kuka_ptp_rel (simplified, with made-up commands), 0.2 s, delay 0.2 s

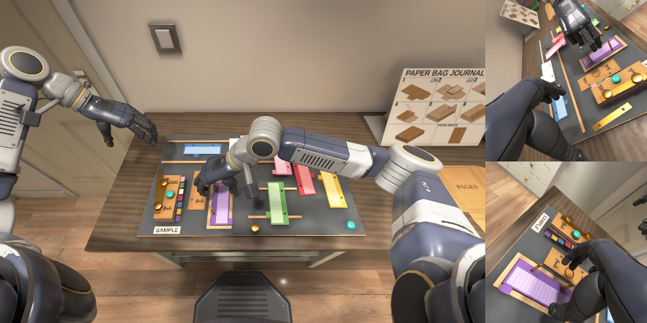R joints 23 69 -86 103 78 -62 -14, 365 69 979, 2 0 -100, 0 100 0, 62, tips 15 8 124, 24 85 125, 6 85 125, -10 41 68, -21 39 59. L joints 60 72 -59 76 100 -104 -68, 472 313 1066, 0 0 -100, -9 100 0, 96, tips 15 12 123, 21 -106 124, 4 -106 125, -13 -107 122, -28 -104 102. Torso joints 628. Base. Head 0 54. Camera 107 1 1479, 58 0 -81, 0 -100 0

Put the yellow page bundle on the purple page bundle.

R: PTP_REL {A1 0.01, A2 0.10, A3 -0.07, A4 0.01, A5 0.07, A6 0.08, A7 0.03}
R: GRIP(62.1)
